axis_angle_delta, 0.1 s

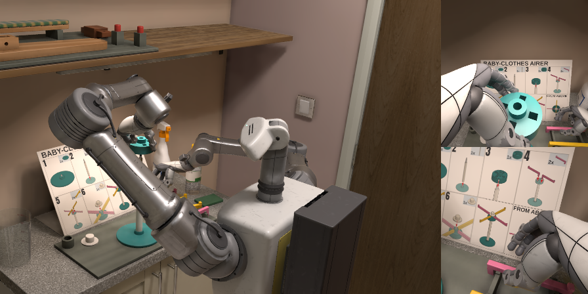R 657 -238 86, 10 49 -86, 99 -8 6, 34, tips 15 26 134, 26 75 135, 6 76 136, -11 43 72. L 561 -58 350, 14 -51 -85, -97 -25 0, 74, tips 11 -5 134, 26 -95 136, 7 -96 135, -11 -46 60. Base. Camera -482 1005 922, 53 -77 -36, -80 -59 8

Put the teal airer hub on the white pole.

right position: 0.0 0.0 0.0; gripper: 3.4; thumb: 0.0 0.0 0.0; index: 0.0 0.0 0.0; middle: 0.0 0.0 0.0; ring: 0.0 0.0 0.0
left position: 0.1 0.1 -0.6; gripper: 6.0; thumb: 0.1 -2.7 -0.2; index: -0.1 1.4 0.0; middle: 0.0 1.3 -0.1; ring: 0.0 0.0 0.0
base: 0.0 0.0 0.0
